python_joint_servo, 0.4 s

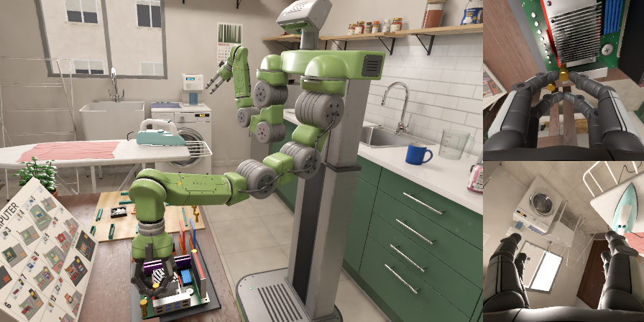R joints 72 -6 96 76 117 152 -3, 223 -631 1237, 24 -75 -62, 74 56 -39, 126, tips 18 -74 147, 18 74 147, -18 74 147, -18 -74 147. L joints 17 22 46 36 34 -124 14, 600 395 838, 2 16 -99, -98 18 1, 12, tips 19 14 147, 18 -14 147, -18 -6 144, -18 7 144. Torso joints 651. Base. Camera 578 986 1381, -28 -90 -34, -96 29 4
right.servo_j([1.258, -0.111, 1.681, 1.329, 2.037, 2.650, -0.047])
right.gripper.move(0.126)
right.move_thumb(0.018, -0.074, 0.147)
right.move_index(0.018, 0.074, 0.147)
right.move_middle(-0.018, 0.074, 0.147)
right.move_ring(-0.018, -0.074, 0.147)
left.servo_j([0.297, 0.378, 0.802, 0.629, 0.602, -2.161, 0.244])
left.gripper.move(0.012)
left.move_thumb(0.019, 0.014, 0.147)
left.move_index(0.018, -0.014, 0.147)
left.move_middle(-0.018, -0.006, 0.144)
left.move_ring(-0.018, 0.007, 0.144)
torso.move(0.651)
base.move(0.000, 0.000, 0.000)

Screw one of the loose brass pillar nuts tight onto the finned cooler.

right.servo_j([1.257, -0.111, 1.681, 1.330, 2.036, 2.649, -0.047])
left.servo_j([0.328, 0.324, 0.750, 0.801, 0.692, -2.108, -0.714])
left.gripper.move(0.000)
left.move_thumb(0.018, 0.003, 0.143)
left.move_index(0.018, 0.001, 0.141)
left.move_middle(-0.018, 0.000, 0.141)
left.move_ring(-0.018, 0.002, 0.141)
